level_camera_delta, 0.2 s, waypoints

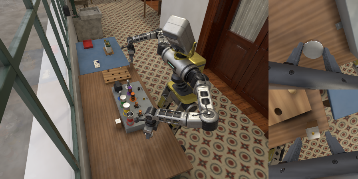R -50 911 1431, 0 100 0, -20 0 98, 59. L 80 914 554, 0 100 0, 36 0 93, 49. Base. Camera 1020, -1 69 73, 100 2 0

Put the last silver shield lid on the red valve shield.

R500500500 L471466528500500500490 B500500500
